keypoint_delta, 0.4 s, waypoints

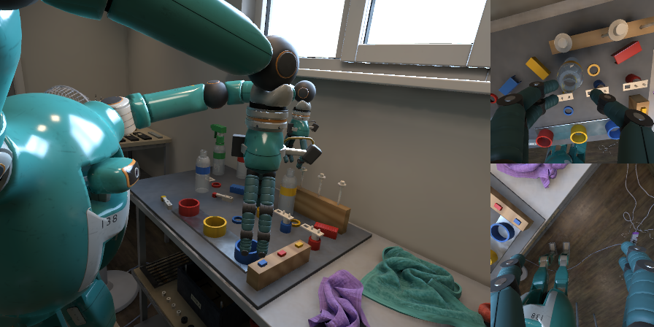R 35 224 414, 0 100 0, -6 0 -100, 126, tips 0 -75 146, 12 74 147, -12 74 147. L 192 287 968, -1 100 3, 44 3 -90, 43, tips 0 33 146, 12 -26 147, -12 -26 147. Base. Camera 510, 2 31 95, 100 -8 0

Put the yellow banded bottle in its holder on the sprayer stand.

R500500500t500500500i500500500m500500500 L499504501495499510505500489t500490499i500505499m500505499
